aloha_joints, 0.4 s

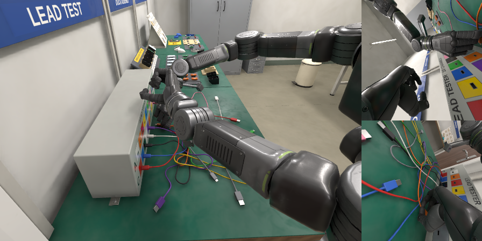R joints 84 49 -91 70 122 -49 -94, 618 -272 -1, 41 -1 -91, 1 100 0, 0, tips 18 45 107, 19 57 108, 7 44 68, -10 41 60, -22 40 55. L joints 88 8 -95 68 -107 -18 111, 656 -186 207, 89 -46 2, 45 86 -22, 10, tips 18 -29 106, 17 -65 108, 6 -43 74, -10 -41 66, -22 -39 60. Torso joints 221. Base. Camera 572 330 431, -3 -83 -56, -100 5 -2
[1.531, 0.140, -1.653, 1.181, -1.866, -0.308, 1.934, 0.10, 0.018, -0.029, 0.106, 0.017, -0.065, 0.108, 0.006, -0.043, 0.074, -0.010, -0.041, 0.066, -0.022, -0.039, 0.060, 1.474, 0.862, -1.580, 1.214, 2.126, -0.851, -1.636, 0.00, 0.018, 0.045, 0.107, 0.019, 0.057, 0.108, 0.007, 0.044, 0.068, -0.010, 0.041, 0.060, -0.022, 0.040, 0.055, 0.221, 0.000, 0.000, 0.000]

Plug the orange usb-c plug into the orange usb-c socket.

[1.533, 0.139, -1.656, 1.178, -1.867, -0.310, 1.938, 0.10, 0.018, -0.029, 0.107, 0.017, -0.064, 0.107, 0.006, -0.043, 0.074, -0.010, -0.041, 0.066, -0.021, -0.039, 0.060, 1.469, 0.856, -1.582, 1.213, 2.122, -0.843, -1.634, 0.00, 0.018, 0.049, 0.105, 0.019, 0.053, 0.106, 0.007, 0.044, 0.068, -0.010, 0.041, 0.060, -0.021, 0.040, 0.055, 0.220, 0.000, 0.000, 0.000]
